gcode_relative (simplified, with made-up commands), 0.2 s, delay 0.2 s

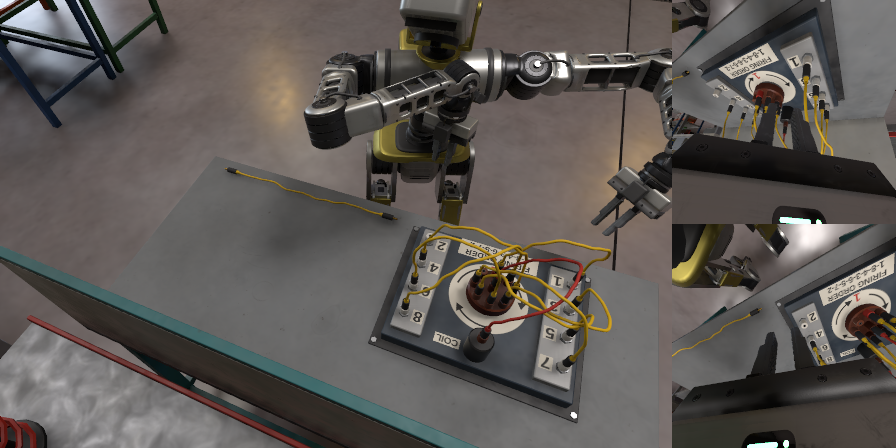R 226 18 277, 8 -4 -100, 55 84 1, 21. L 392 358 242, 29 -49 -82, 86 52 -1, 21. Base. Camera 985 -142 1033, -59 -9 -80, -7 100 -5

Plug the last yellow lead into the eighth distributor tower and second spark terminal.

T1 G91 G1 X6.1 Y-43.3 Z-5.5 A5.6 B9.0 C8.3 S20.9
T2 G91 G1 X-7.8 Y-25.9 Z12.5 A0.6 B0.3 C0.0 S21.4
